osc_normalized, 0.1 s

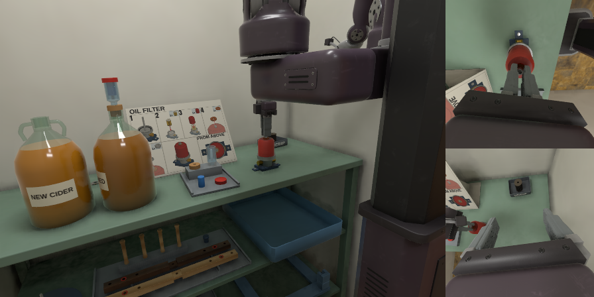R 398 -291 315, 67 7 -74, 11 -99 0, 90. L 418 -46 146, -1 0 -100, -97 24 1, 12. Base. Camera -354 499 361, 87 -40 -28, -43 -90 -6

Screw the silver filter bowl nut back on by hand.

[0.000, 0.000, 0.000, 0.000, 0.000, 0.000, -0.92, 0.000, 0.000, 0.000, 0.000, 0.000, 0.000, 0.82, 0.000, 0.000, 0.000]
